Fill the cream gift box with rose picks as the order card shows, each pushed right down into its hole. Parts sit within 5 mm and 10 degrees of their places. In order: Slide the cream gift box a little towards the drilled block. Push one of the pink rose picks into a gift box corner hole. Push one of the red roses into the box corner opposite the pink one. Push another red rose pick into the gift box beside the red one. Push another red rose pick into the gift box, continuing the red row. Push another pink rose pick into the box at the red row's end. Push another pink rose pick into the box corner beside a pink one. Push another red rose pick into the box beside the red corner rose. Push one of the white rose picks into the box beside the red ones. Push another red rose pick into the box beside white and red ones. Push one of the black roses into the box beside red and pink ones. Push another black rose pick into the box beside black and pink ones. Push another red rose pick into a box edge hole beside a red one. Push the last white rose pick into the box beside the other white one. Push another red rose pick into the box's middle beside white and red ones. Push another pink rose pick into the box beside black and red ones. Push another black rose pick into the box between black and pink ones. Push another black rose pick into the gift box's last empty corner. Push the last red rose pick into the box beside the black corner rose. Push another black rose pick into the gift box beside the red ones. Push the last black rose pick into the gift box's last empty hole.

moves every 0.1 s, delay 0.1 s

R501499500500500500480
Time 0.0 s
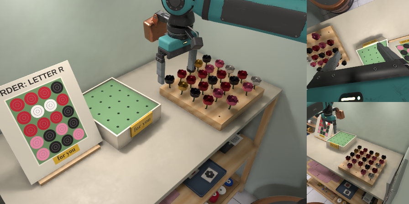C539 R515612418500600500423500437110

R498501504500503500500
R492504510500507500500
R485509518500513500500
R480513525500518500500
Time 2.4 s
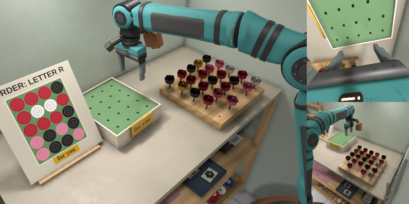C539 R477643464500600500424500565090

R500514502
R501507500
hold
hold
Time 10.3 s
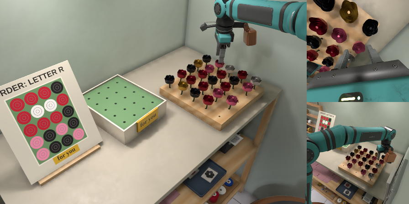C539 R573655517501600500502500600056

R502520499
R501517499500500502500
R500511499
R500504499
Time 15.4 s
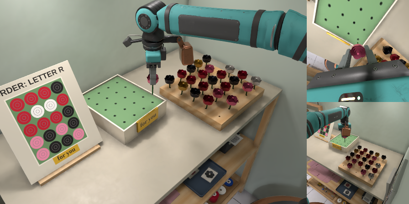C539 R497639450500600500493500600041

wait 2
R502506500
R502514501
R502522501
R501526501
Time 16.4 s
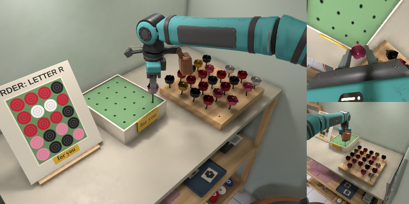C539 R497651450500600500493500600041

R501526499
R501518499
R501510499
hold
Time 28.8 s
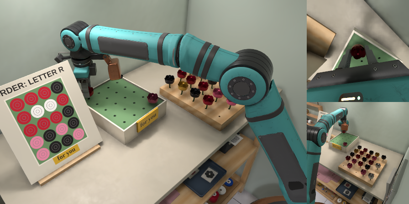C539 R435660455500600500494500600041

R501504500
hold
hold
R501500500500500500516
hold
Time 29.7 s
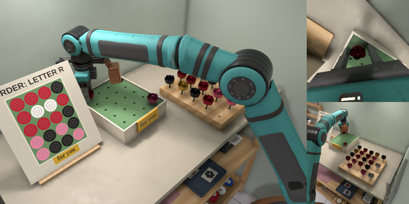C539 R435662455500600500494500600057

hold
R501490500
R502481500
R504468501
R510462503
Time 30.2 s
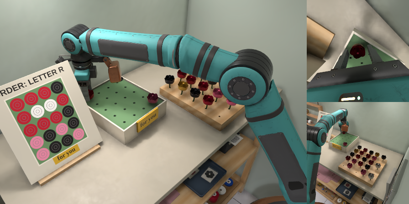C539 R435658455500600500494500600057

R523464510
R538472517
R551483523
R558490525500501500500
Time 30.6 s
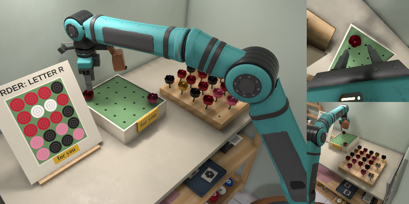C539 R441648458500600500494500600057

R561496526
R562498527500502499500
R562499527500502499500
R561498527500503498500
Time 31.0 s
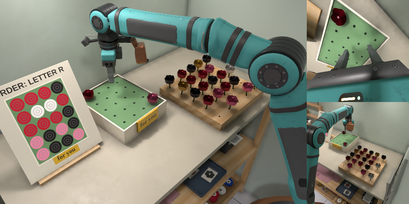C539 R463646467500600500495500600057

R561498527
R561499527500502498500
R562499527501502499500
R562499527501502499500
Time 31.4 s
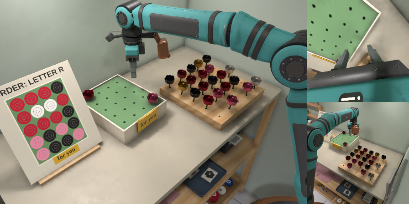C539 R481646475502600500497500600057

R562499527501502499500
R561499527500502498500
R561499527500502498500
R560500527500502499500
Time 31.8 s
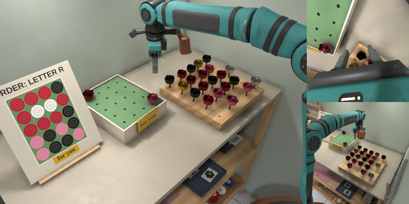C539 R502647484502600500500500600057

R557506525
R551512522
R536518515
R521520509
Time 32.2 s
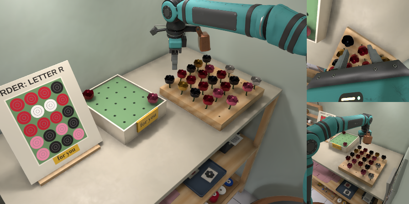C539 R523649493503600500501500600057

R509514503
hold
hold
hold
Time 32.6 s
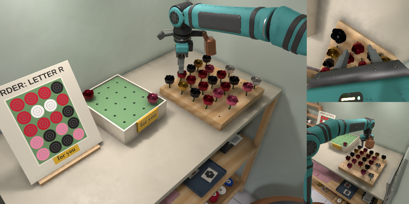C539 R527654495503600500501500600057

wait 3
R499499499
hold
hold
R500499499
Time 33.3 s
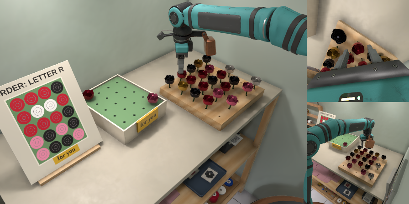C539 R526654495503600500501500600057

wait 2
R502499499500500503500
R504499499500500506500
R506499499500500509500
R506501499500500509500
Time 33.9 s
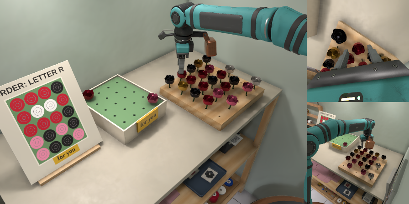C539 R527654495498600500501500600057

R504507499500500507500
R502513499
R501517499500500502500
R501517500
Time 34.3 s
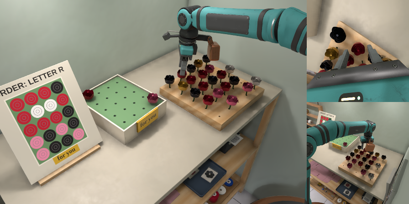C539 R528658495492600500501500600057

R501513500
R501507499
R501502499
hold
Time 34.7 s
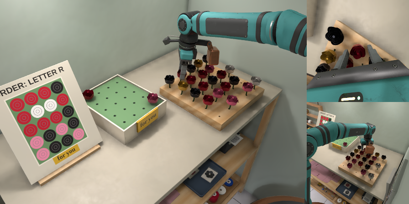C539 R528662495491600500501500600057

hold
R500499499501500500481
hold
hold
hold
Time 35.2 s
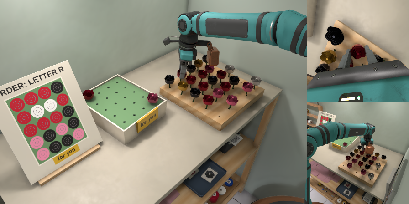C539 R528662495492600500501500600041

hold
R501499500500500500496
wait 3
R501499499500500500500
R501499500
hold
hold
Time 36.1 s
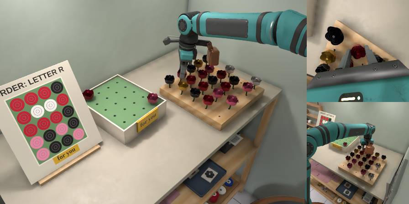C539 R528662495491600500501500600041

R501490500
R501479500
R501460499
R498447498
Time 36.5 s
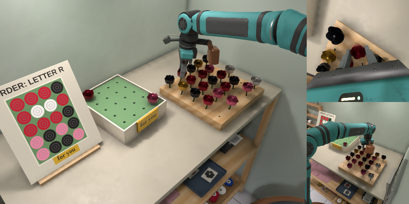C539 R528660495491600500501500600041

R491439494
R482439488
R469450480500499500500
R457463473500499499500
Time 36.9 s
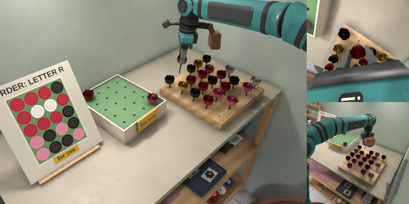C539 R525639493492600500501500600041

R448479468500498499500
R443490465500498498500
R442496464
R441498464499498498500
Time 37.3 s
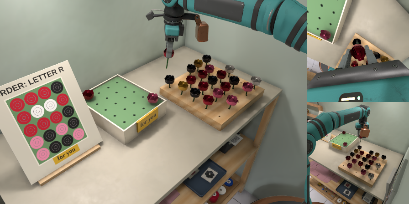C539 R507631483494600501499499600041

R441499464499498498500
R442499464499498498500
R442499464500498498500
R442498464500498499500
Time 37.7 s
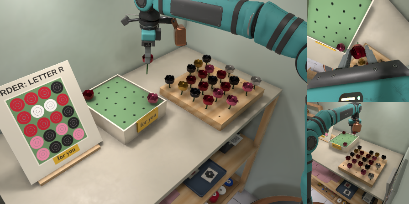C539 R487632471497600500498500600041

R442498465500498499500
R442499465500498499500
R443499465500498498500
R443500465
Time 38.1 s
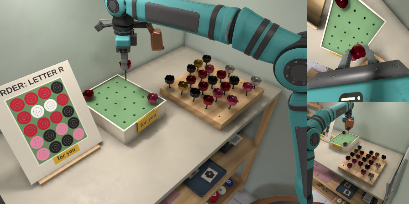C539 R466631459499600500495500600041

R446505467
R452511470
R466517479
R480519487
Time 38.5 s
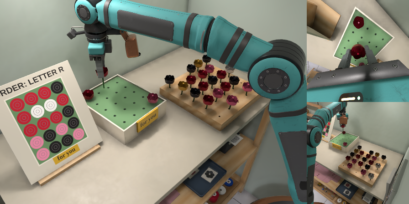C539 R449633450500600500494500600041

R492514495
hold
hold
hold
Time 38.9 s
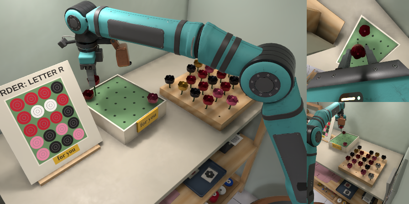C539 R444639447500600500494500600041

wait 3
R502498500
hold
hold
R503505500
R503513499
R503521499
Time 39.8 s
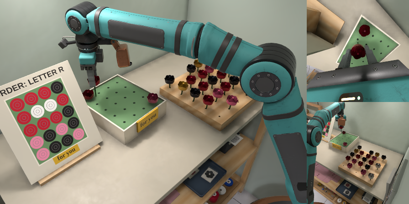C539 R444640447500600500494500600041

R502525500
R502529500
R501531500
R501532500
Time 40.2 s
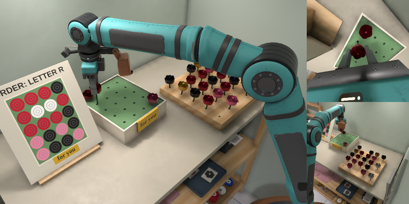C539 R445649447500600500494500600041

R500531500
R501526500
R501519500
R501510500
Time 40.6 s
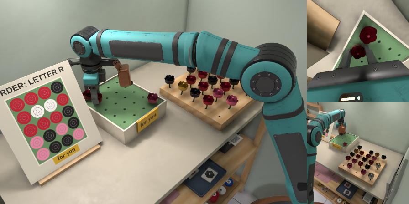C539 R444660447500600500494500600041

hold
hold
hold
R502501500500499500515
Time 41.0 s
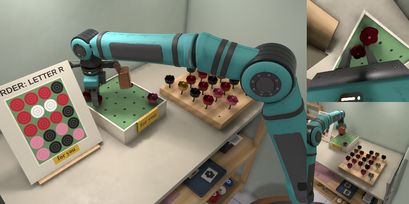C539 R444661447500600500494500600041

hold
hold
hold
hold
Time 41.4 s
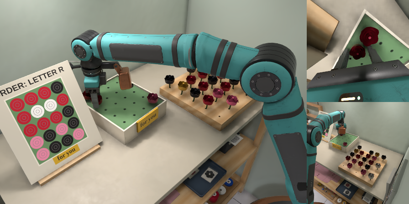C539 R444662447500600500493500600056

hold
R501489500
R502479500
R505466500
R512461500500501500500
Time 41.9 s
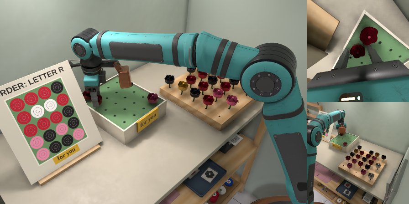C539 R444658447500600500493500600056

R529464501500502500500
R546473501500503500500
R561483502500505501500
R567491502500506501500
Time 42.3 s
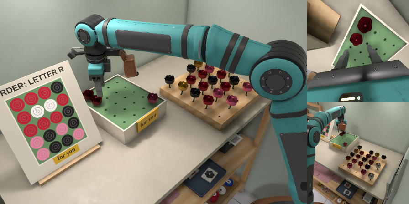C539 R452648447500600500495500600056

R569497503500506501500
R570499502500506501500
R570499502500507501500
R570498502500507500500
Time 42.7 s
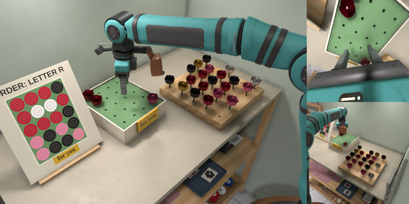C539 R474646447498600500502500600056

R570498503500507500500
R570499503500507500500
R570499503500508501500
R570499502500508501500
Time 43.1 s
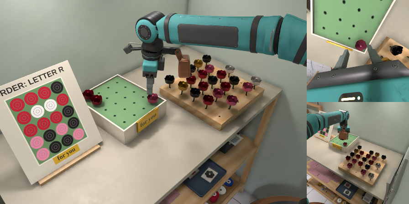C539 R498646448497600500510500599056

R570499502500507500500
R570499502500507500500
R570499503500506500500
R569500503501506500500
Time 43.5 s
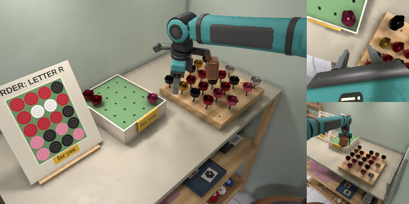C539 R524647449496600500520500598056

R565506502501506500500
R558512501501505500500
R542519501500503500500
R526520500
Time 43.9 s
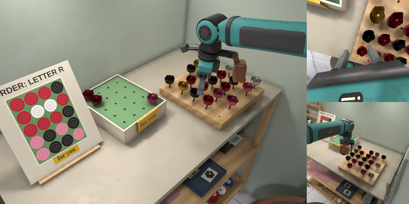C539 R546649449495600501526500596056

R511515500
hold
hold
hold
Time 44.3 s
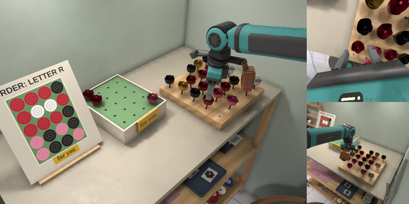C539 R550654449495600501527500596056

hold
hold
R500500499
hold
hold
R500499499
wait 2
R501504499
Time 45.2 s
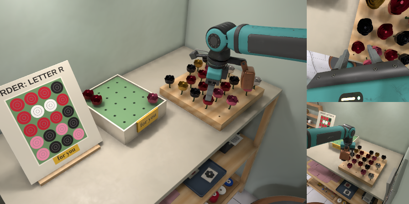C539 R550654449496600501527500596056

R501509499
R501516499
R500519499
R500517499
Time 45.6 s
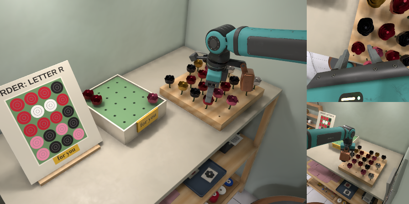C539 R550657449496600501527500596056

R500511499
hold
hold
hold
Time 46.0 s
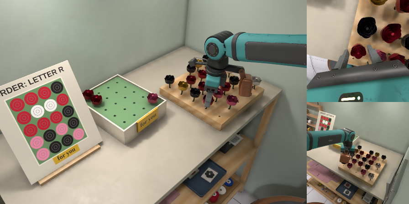C539 R550662449495600501527500596056

R501499500500500500482
hold
hold
hold
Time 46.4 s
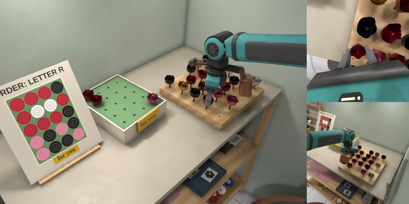C539 R550662449496600501527500596042

hold
R501499499500500500495
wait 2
R501490499
R500479499
R500461499
R498447499
